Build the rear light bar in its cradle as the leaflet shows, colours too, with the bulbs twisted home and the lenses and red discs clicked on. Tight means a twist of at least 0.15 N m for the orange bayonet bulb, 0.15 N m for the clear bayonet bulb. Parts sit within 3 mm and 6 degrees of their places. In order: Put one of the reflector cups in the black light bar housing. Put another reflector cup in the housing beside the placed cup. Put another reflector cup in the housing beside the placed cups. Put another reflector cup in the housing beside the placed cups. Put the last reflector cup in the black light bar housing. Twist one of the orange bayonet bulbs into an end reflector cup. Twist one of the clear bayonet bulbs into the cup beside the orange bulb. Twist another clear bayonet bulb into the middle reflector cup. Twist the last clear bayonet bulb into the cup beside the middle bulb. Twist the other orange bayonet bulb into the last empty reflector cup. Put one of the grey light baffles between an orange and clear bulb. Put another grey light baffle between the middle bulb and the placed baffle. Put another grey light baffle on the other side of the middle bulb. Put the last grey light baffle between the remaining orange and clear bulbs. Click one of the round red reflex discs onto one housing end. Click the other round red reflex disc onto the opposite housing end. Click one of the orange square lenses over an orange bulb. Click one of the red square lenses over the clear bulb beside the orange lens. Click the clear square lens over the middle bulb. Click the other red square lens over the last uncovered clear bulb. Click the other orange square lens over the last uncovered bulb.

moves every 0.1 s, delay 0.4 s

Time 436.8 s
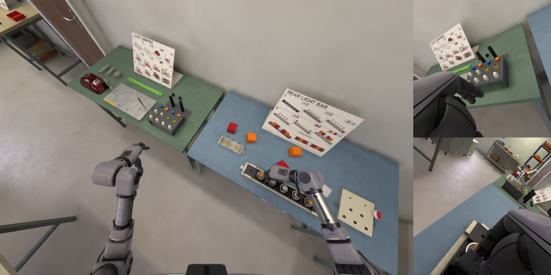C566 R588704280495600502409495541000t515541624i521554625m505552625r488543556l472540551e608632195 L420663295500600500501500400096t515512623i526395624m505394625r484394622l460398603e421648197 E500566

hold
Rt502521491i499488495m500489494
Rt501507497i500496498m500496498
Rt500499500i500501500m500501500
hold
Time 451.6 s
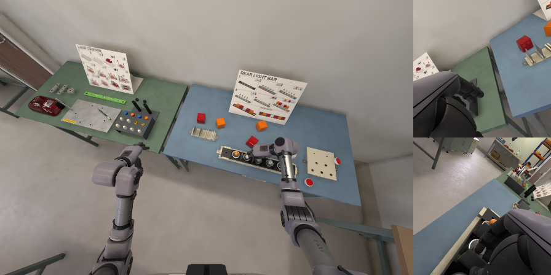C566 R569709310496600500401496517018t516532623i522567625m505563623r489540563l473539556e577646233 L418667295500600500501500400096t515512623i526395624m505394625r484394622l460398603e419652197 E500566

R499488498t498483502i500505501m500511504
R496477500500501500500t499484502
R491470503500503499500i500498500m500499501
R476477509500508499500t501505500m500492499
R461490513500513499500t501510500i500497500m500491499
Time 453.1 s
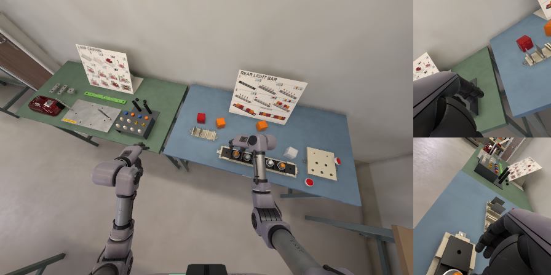C566 R539699320500600500412500548031t515524625i522570626m505570626r489540566l473538559e551651232 L418666295500600500501500400096t515512623i526395624m505394625r484394622l460398603e419652197 E500566

B501501501
B507505507
B518512518
B529521530
B539528539
B546533546
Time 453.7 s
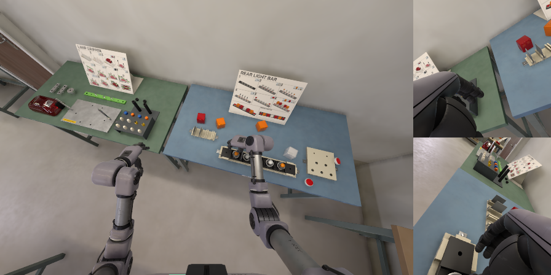C566 R537701321500600500413500549031t515524625i522570626m505570626r489540566l473538559e549651232 L418667295500600500501500400096t515512623i526395624m505394625r484394622l460398603e418652197 E500566

B549535549
B547534548
B542531543
B533525535
B521516522
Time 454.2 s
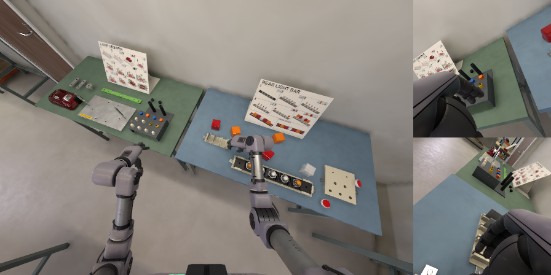C566 R540699325500600500412500547031t515524625i522570626m505570626r489540566l473538559e554649237 L421664297500600500503500400096t515512623i526395624m505394625r484394622l460398603e424650199 E500566

B510507510
hold
hold
hold
hold
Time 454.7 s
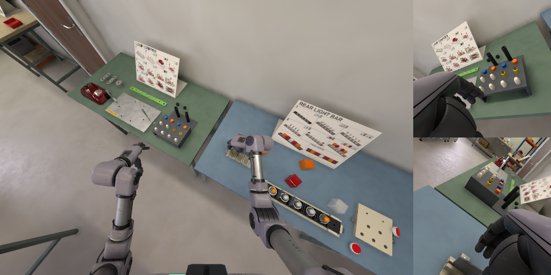C566 R542701320500600500413500549031t515524625i522570626m505570626r489540566l473538559e554651231 L422667294500600500501500400096t515512623i526395624m505394625r484394622l460398603e423652196 E500566

hold
hold
R499506501t500503500i500497500m500498500
R498512502t500506500i499493500m500494500
R499516501t500506500
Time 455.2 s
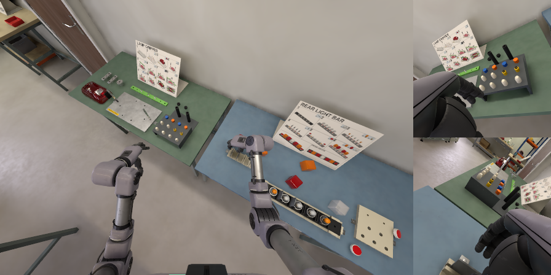C566 R543701319500600500413500549031t515524625i522570626m505570626r489540566l473538559e555651230 L423667293500600500501500400096t515512623i526395624m505394625r484394622l460398603e424652195 E500566

R500517500t500502499i500498499m500499499
R500515500t500507498i500496499m500497499
R500512501t500502500i500499500m500498500
R500507500
R500502500
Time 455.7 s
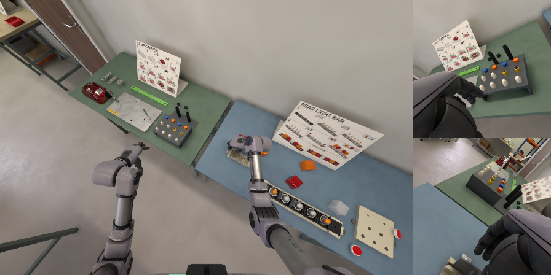C566 R543706319500600500413500549021t515528625i522564626m505565626r489540566l473538559e555651231 L423667293500600500501500400096t515512623i526395624m505394625r484394622l460398603e424652195 E500566

hold
hold
Rt500504500i500496500m500496500
Rt500506500i499494500m500495500
Ri499494500m500495500
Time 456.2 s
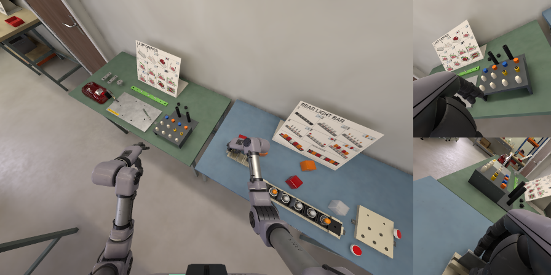C566 R543711319500600500413500549016t515531625i522562626m505563625r489540566l473538559e555651231 L424667293500600500501500400096t515512623i526395624m505394625r484394622l460398603e424652195 E500566

Rt500506500i499493500m500495500
Rt500505500i499493500m500495500
Rt500505500m500495500
R500495500t501507498i500495498m500497499
R500486500t502519492i499490495m500493495r500500498l500500498
R500472500t504530485i499484492m500488492r500500497
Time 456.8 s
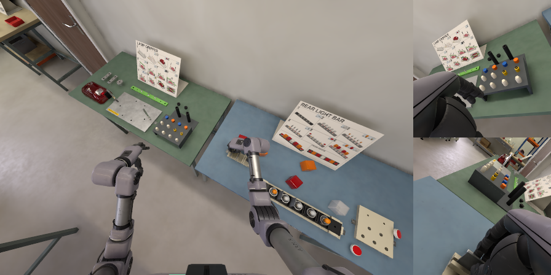C566 R543711319500600500413500549004t515537625i521556626m505557626r489540566l473538559e555651231 L424667293500600500501500400096t515512623i526395624m505394625r484394622l460398603e424652195 E500566

R500458500t504532483i499482492m500486492l500500497
R507457494500497500500r500500497
R520467483500491500500t505530485i498481492r500500497l500500498
R527483476499488500500i498480491l500500498
R525493478499489500500r500500497l500500498
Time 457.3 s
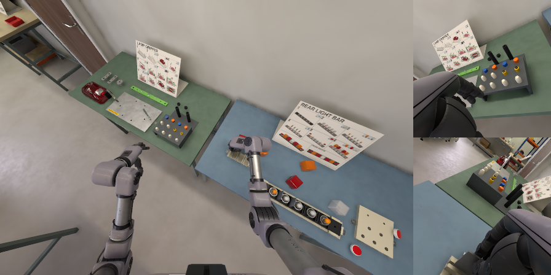C566 R543705319500600500413500550000t515541624i521553626m505553625r489540564l473538558e555651231 L424667293500600500501500400096t515512623i526395624m505394625r484394622l460398603e424652195 E500566

R515499486499493500500
R507500494r500501497l500501498
hold
hold
Rr500501499l500501498
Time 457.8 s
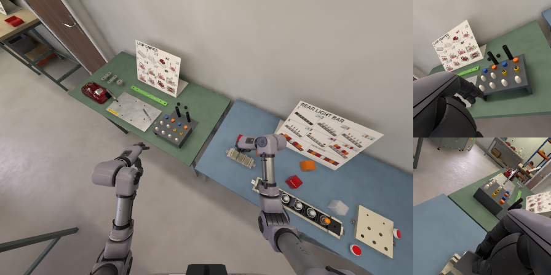C567 R552690311500600500407500537000t515541624i521553626m505553625r489540560l473538554e565652226 L424667293500600500501500400096t515512623i526395624m505394625r484394622l460398603e424652195 E500566

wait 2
Rr500501499l500501500
R500501499
hold
R501500500
hold
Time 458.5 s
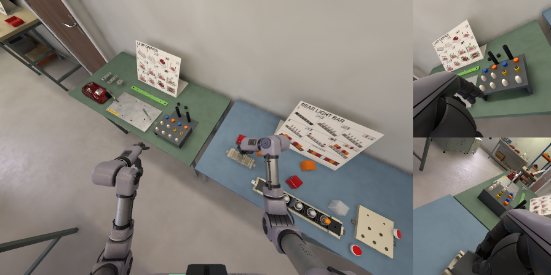C566 R553690310500600500406500535000t515541624i521553626m505553625r488542556l472540551e567652226 L424667293500600500501500400096t515512623i526395624m505394625r484394622l460398603e424652195 E500566

R500500500 B499499499
B495495496
B488488491
B479479484
B470470477
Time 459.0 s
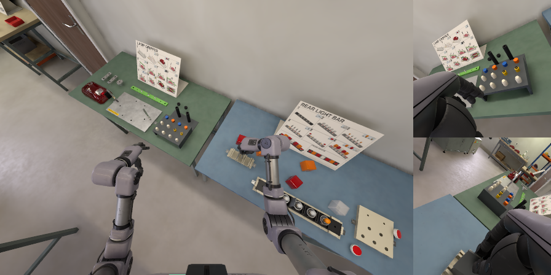C566 R554690310500600500406500535000t515541624i521553626m505553625r488543555l472540551e567652225 L424667293500600500501500400096t515512623i526395624m505394625r484394622l460398603e424652195 E500566

B462463471
B458459467
B455456465
B453454464
B454456465
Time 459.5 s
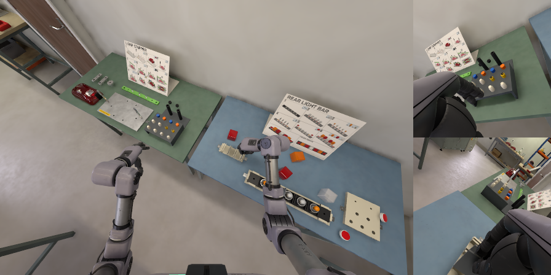C566 R557689311500600500407500536000t515541624i521553626m505553625r488543555l472540551e567650230 L427665298500600500499500400096t515512623i526395624m505394625r484394622l460398603e424650201 E500566

B457459467
B461462470
B467468474
B474475479
B483483486
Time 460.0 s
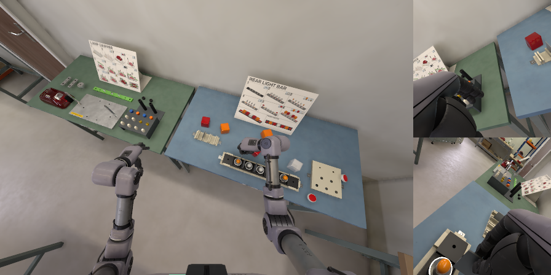C566 R558688309500600500407500536000t515541624i521553626m505553625r488543555l472540551e568649227 L428664293500600500500500400096t515512623i526395624m505394625r484394622l460398603e425650197 E500566

B492492494
hold
hold
hold
hold
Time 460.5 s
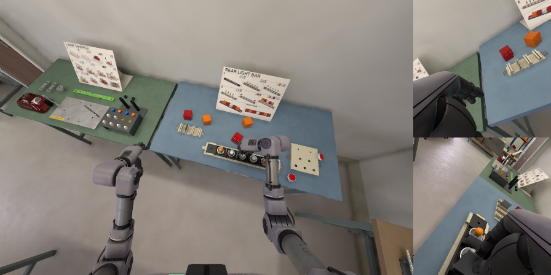C566 R553689307500600500407500536000t515541624i521553626m505553625r488543555l472540551e565651223 L423666293500600500499500400096t515512623i526395624m505394625r484394622l460398603e421651195 E500566

hold
hold
R506500495499497502500
R513500489498494504500t506530485i498479490m500487493
R523502481496491506500
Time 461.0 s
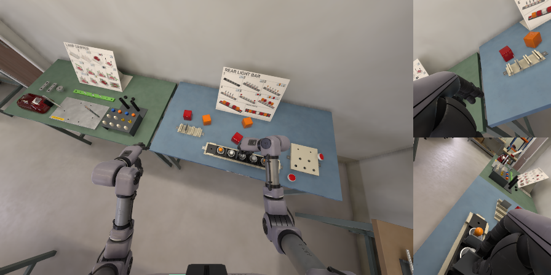C566 R552689308500600500407500536000t515541624i521553626m505553625r488543555l472540551e565651223 L422666293500600500499500400096t515512623i526395624m505394625r484394622l460398603e421651195 E500566

R527506477494488507500
R522518483495491506500
R511528493498496504500
R502530497
R500524499
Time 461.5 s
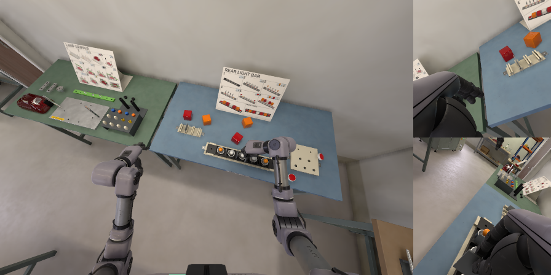C566 R558690301494600495404496526000t515541624i521553626m505553625r488543555l472540551e573650222 L422666293500600500499500400096t515512623i526395624m505394625r484394622l460398603e421651195 E500566

R500513500500500499500
hold
hold
hold
hold
